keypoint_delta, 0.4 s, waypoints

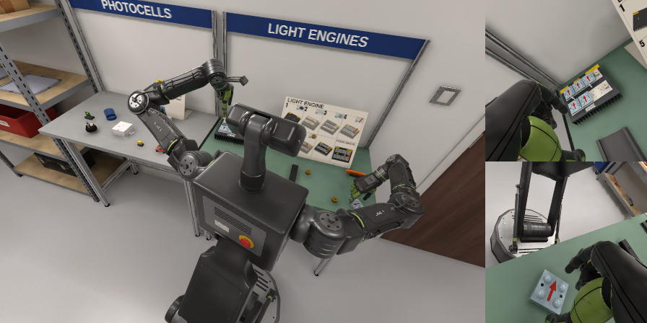R 572 836 626, -1 100 -1, -96 -1 -27, 41, tips 15 9 125, 15 85 125, 6 44 74, -10 40 66, -22 39 60. L -39 537 880, 0 100 -1, -24 -1 -97, 36, tips 15 -12 124, 15 -82 125, 6 -43 74, -10 -40 66, -22 -39 59. Base. Camera 870, 4 70 71, 100 -5 0

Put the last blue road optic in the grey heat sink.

R499525499505499502496499500t500500500i500500500m500501500r500500500l500500500 L500500499498500497500500505i500500500m500500500r500500500l500500500 B500500500
